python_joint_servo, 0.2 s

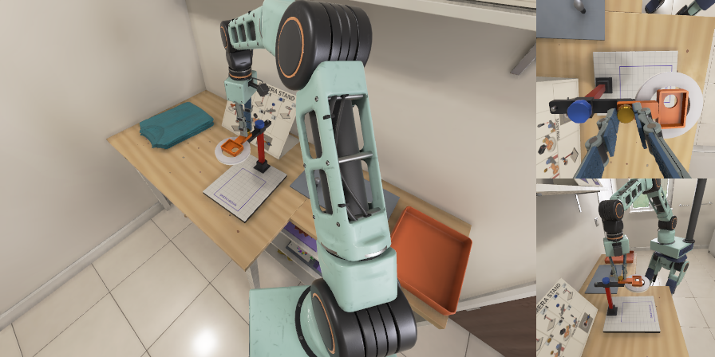R joints -9 40 13 69 -9 72 -42, 604 170 293, 0 0 -100, -90 44 0, 26. Torso joints 382. Base. Camera -4 130 753, 63 -4 -78, -6 -100 0
arm.servo_j([-0.156, 0.701, 0.230, 1.205, -0.156, 1.251, -0.737])
arm.gripper.move(0.026)
torso.move(0.382)
base.move(0.000, 0.000, 0.000)

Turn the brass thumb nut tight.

arm.servo_j([-0.210, 0.704, 0.133, 1.192, -0.087, 1.259, -0.319])
arm.gripper.move(0.001)
